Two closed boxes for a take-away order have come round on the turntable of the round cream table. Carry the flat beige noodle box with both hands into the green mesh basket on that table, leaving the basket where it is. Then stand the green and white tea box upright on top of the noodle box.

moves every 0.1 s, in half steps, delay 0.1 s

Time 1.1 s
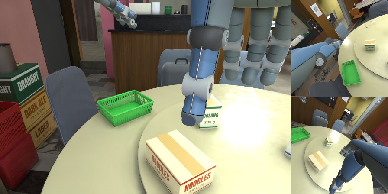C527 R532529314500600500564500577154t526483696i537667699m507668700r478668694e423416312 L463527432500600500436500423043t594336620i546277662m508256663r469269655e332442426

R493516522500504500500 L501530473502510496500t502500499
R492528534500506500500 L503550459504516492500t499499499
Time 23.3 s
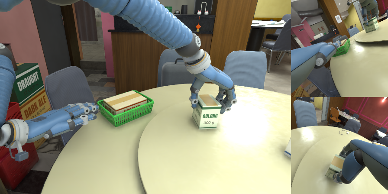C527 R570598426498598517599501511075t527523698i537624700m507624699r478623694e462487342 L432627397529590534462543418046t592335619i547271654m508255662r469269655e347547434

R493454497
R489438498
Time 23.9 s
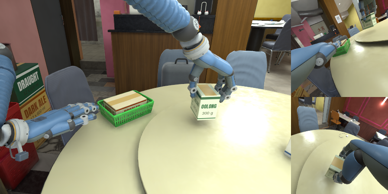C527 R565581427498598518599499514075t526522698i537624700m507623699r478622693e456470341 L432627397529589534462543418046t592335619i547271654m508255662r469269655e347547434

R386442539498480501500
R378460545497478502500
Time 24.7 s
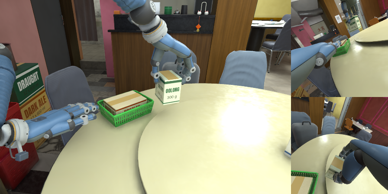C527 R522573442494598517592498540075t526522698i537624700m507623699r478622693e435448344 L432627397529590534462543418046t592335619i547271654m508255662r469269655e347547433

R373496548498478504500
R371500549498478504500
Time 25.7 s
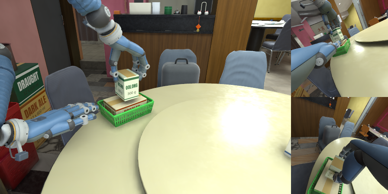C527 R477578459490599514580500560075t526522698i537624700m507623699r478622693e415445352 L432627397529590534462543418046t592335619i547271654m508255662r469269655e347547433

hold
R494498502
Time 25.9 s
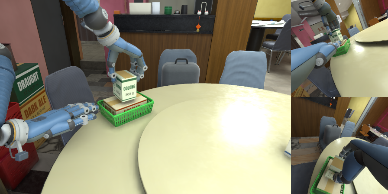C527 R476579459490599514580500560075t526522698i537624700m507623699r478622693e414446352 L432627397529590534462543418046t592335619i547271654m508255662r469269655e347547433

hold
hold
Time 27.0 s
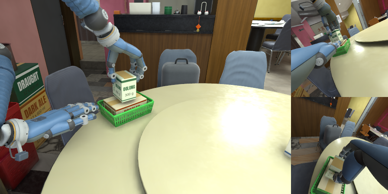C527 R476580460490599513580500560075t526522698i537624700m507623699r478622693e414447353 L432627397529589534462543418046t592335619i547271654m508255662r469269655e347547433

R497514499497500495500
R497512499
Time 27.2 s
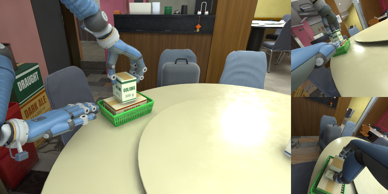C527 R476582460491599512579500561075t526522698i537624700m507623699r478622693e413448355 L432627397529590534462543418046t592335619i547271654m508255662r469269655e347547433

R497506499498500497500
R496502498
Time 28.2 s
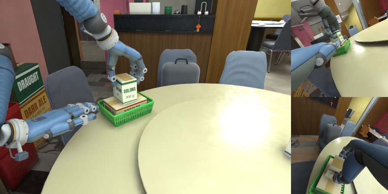C527 R476583460492599511579499561081t526520698i537627700m507626699r478624693e412449356 L432627397529590534462543418046t592335619i547271654m508255662r469269655e347547433

Rt500495500
Rt500498500m500505500
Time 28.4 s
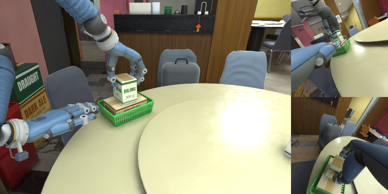C527 R476584460492599511579499561090t526516698i537631700m507631699r478631693e412449356 L432627397529590534462543418046t592335619i547271654m508255662r469269655e347547433

Ri500501500
hold
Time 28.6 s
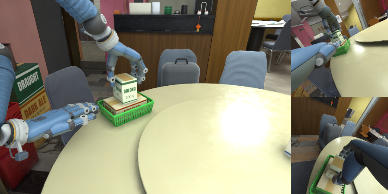C527 R476584460492599511579499561093t526515698i537634700m507634699r478634693e411449356 L432627397529589534462543418046t592335619i547271654m508255662r469269655e347547433

R499490498t500493500i500508500m500508500r500508500
R499482498t500490500i500510500m500510500r500510500e524504496
R499464496e524494489
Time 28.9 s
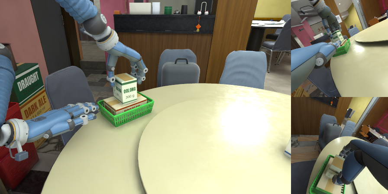C527 R476583460492599511579499561101t526512698i537639700m507638700r478639693e412449355 L432627397529589534462543418046t592335619i547271654m508255662r469269655e347547433

R499446491
R498426487
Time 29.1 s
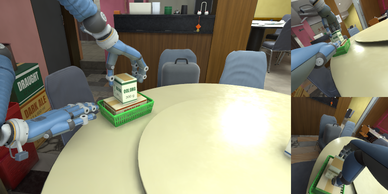C527 R476580459493599511579499561112t526506698i537644700m507643699r478644693e412446353 L432627397529589534462543418046t592335619i547271654m508255662r469269655e347547433

R496408483
R494404480
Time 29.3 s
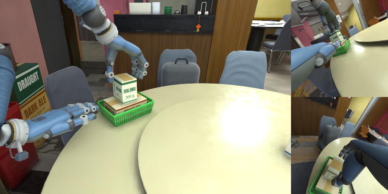C527 R476574458493599511580499561112t526505698i537644700m507644699r478644693e412441350 L432627397529590534462543418046t592335619i547271654m508255662r469269655e347547433

R489406481
R489418481
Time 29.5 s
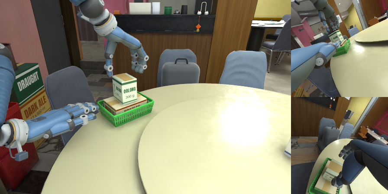C527 R476565457493599512580498561113t526505698i537644700m507644699r478644693e411436346 L432627397529589534462543418046t592335619i547271654m508255662r469269655e347547433

R489432484
R489450488
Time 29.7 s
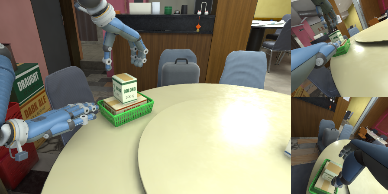C527 R475558455493599512580498561113t526505698i537644700m507644699r478644693e410432342 L432627397529589534462543418046t592335619i547271654m508255662r469269655e347547433

R493466493
R494480495
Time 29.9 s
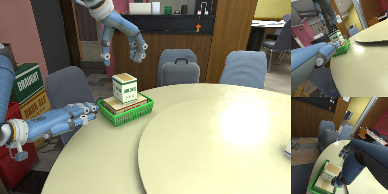C527 R475554454493599511579499561113t526505698i537644700m507644699r478644693e410430340 L432627397529589534462543418046t592335619i547271654m508255662r469269655e347547433

R496488498
hold
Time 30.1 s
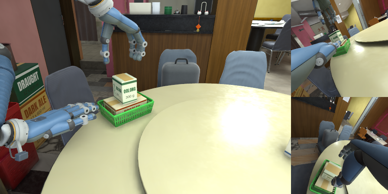C527 R474552453493599511580499561113t526505698i537644700m507644699r478644693e411430340 L432627397529590534462543418046t592335619i547271654m508255662r469269655e347547433

hold
hold
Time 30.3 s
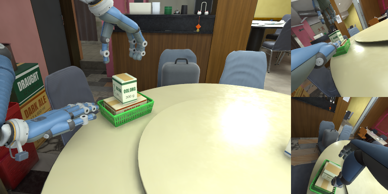C527 R474552454492599511579499561113t526505698i537644700m507644699r478644693e411430339 L432627397529590534462543418046t592335619i547271654m508255662r469269655e347547433

hold
hold
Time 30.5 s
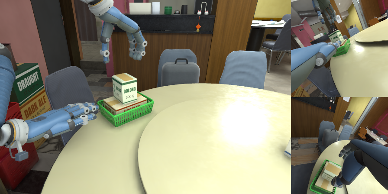C527 R474552454492599511579499561113t526505698i537644700m507644699r478644693e411430339 L432627397529589534462543418046t592335619i547271654m508255662r469269655e347547433

hold
hold
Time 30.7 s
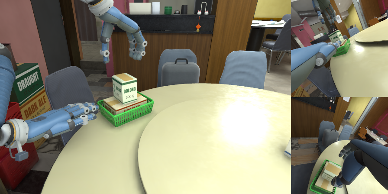C527 R474552454492599511579499561113t526505698i537644700m507644699r478644693e411430339 L432627397529589534462543418046t592335619i547271654m508255662r469269655e347547433

hold
hold
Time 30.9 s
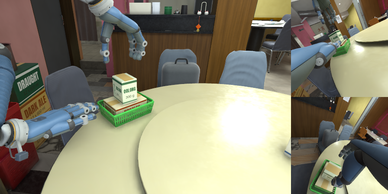C527 R474552454492599511579499561113t526505698i537644700m507644699r478644693e411430339 L432627397529589534462543418046t592335619i547271654m508255662r469269655e347547433

hold
hold
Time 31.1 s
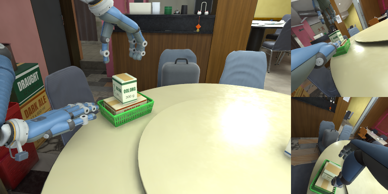C527 R474552454492599511579499561113t526505698i537644700m507644699r478644693e411430339 L432627397529589534462543418046t592335619i547271654m508255662r469269655e347547433

done
